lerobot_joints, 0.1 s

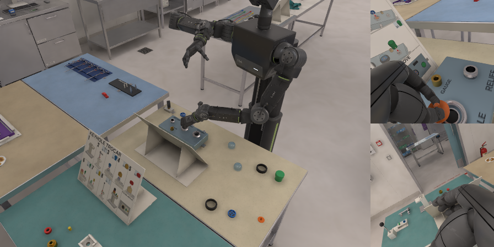R joints 99 56 -79 143 50 -66 147, 440 -44 582, 28 85 -45, 92 -37 -11, 81, tips 13 -10 103, 18 89 104, 3 90 105, -11 90 102, -24 88 86. L joints 21 -1 -57 73 22 -40 35, 421 -175 104, -21 -43 -88, -90 44 0, 0, tips 12 -30 105, 13 -48 105, 5 -37 59, -8 -34 53, -18 -33 48. Torso joints 923. Base. Camera 1136 841 1154, -44 -63 -64, -81 59 -2
{"right_j1.pos": 99.0, "right_j2.pos": 55.6, "right_j3.pos": -78.8, "right_j4.pos": 143.4, "right_j5.pos": 49.9, "right_j6.pos": -66.0, "right_j7.pos": 147.3, "right_grip.pos": 100, "right_thumb_x.pos": 12.5, "right_thumb_y.pos": -10.4, "right_thumb_z.pos": 103.3, "right_index_x.pos": 17.8, "right_index_y.pos": 89.0, "right_index_z.pos": 104.3, "right_middle_x.pos": 3.3, "right_middle_y.pos": 89.6, "right_middle_z.pos": 105.3, "right_ring_x.pos": -10.5, "right_ring_y.pos": 89.9, "right_ring_z.pos": 102.2, "right_little_x.pos": -23.6, "right_little_y.pos": 87.9, "right_little_z.pos": 85.8, "left_j1.pos": 21.4, "left_j2.pos": -0.7, "left_j3.pos": -57.1, "left_j4.pos": 73.0, "left_j5.pos": 22.5, "left_j6.pos": -40.5, "left_j7.pos": 35.1, "left_grip.pos": 0, "left_thumb_x.pos": 11.8, "left_thumb_y.pos": -30.5, "left_thumb_z.pos": 104.7, "left_index_x.pos": 13.4, "left_index_y.pos": -47.9, "left_index_z.pos": 105.2, "left_middle_x.pos": 5.4, "left_middle_y.pos": -36.9, "left_middle_z.pos": 59.3, "left_ring_x.pos": -7.9, "left_ring_y.pos": -33.6, "left_ring_z.pos": 53.0, "left_little_x.pos": -17.8, "left_little_y.pos": -32.8, "left_little_z.pos": 47.7, "t1.pos": 923.2, "forward.pos": 0.0, "left.pos": 0.0, "turn_left.pos": 0.0}

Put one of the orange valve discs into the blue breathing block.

{"right_j1.pos": 99.0, "right_j2.pos": 55.5, "right_j3.pos": -78.8, "right_j4.pos": 143.4, "right_j5.pos": 49.8, "right_j6.pos": -66.0, "right_j7.pos": 147.3, "right_grip.pos": 100, "right_thumb_x.pos": 12.5, "right_thumb_y.pos": -10.3, "right_thumb_z.pos": 103.3, "right_index_x.pos": 17.8, "right_index_y.pos": 89.0, "right_index_z.pos": 104.3, "right_middle_x.pos": 3.3, "right_middle_y.pos": 89.6, "right_middle_z.pos": 105.3, "right_ring_x.pos": -10.6, "right_ring_y.pos": 89.9, "right_ring_z.pos": 102.2, "right_little_x.pos": -23.7, "right_little_y.pos": 87.8, "right_little_z.pos": 85.8, "left_j1.pos": 23.9, "left_j2.pos": -2.7, "left_j3.pos": -61.2, "left_j4.pos": 67.0, "left_j5.pos": 23.3, "left_j6.pos": -36.2, "left_j7.pos": 37.0, "left_grip.pos": 0, "left_thumb_x.pos": 11.9, "left_thumb_y.pos": -33.6, "left_thumb_z.pos": 103.9, "left_index_x.pos": 13.6, "left_index_y.pos": -45.5, "left_index_z.pos": 104.4, "left_middle_x.pos": 5.3, "left_middle_y.pos": -36.8, "left_middle_z.pos": 59.6, "left_ring_x.pos": -8.0, "left_ring_y.pos": -33.7, "left_ring_z.pos": 53.3, "left_little_x.pos": -17.6, "left_little_y.pos": -32.8, "left_little_z.pos": 47.7, "t1.pos": 923.1, "forward.pos": 0.0, "left.pos": -0.1, "turn_left.pos": 0.0}
